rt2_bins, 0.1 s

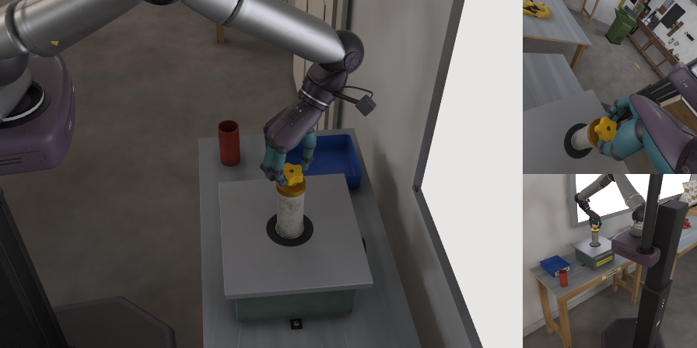R 539 -133 309, 0 0 -100, -92 -40 0, 39, tips 15 18 125, 24 72 126, 6 72 126, -10 41 66, -22 39 59. Camera 338 -938 1098, 13 71 -69, 98 -19 -1

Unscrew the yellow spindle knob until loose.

0 128 128 128 128 128 167 197 128 131 126 128 127 127 128 126 127 128 128 128 128 129 128
